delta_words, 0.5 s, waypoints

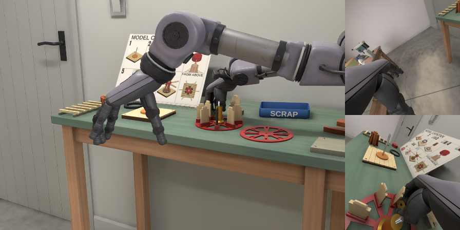R 126 350 1333, -9 100 -1, -43 -3 90, 19, tips 15 30 124, 22 64 125, 5 65 125, -12 61 122, -31 60 109. L -84 243 768, 0 100 0, 96 0 -28, 96, tips 15 12 123, 26 -105 124, 5 -106 125, -16 -106 122, -40 -102 103. Base. Camera 1190, -1 25 97, 100 3 0

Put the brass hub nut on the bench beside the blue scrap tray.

R up 8 close 15t501506499i500496499m500498500r500499500l500499500 L right 0t500500500 B500500500
